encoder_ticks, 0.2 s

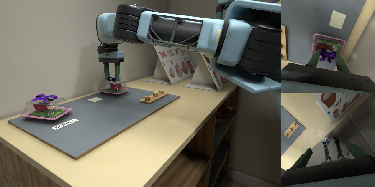R joints 158 14 -85 93 -54 100 -96, 401 -8 298, 0 0 -100, 0 -100 0, 110. L joints -43 136 71 57 -76 88 -47, 638 435 87, 1 -2 -100, 84 55 0, 48. Torso joints 326. Base. Camera -196 683 259, 87 -41 -28, -43 -90 -1
3850,2206,1077,3104,1434,3188,952,110,1564,3590,2851,2694,1189,3049,1518,48,326,0,0,2048

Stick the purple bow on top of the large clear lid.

3850,2206,1077,3104,1434,3188,952,110,1566,3594,2850,2689,1190,3054,1516,46,326,0,0,2048
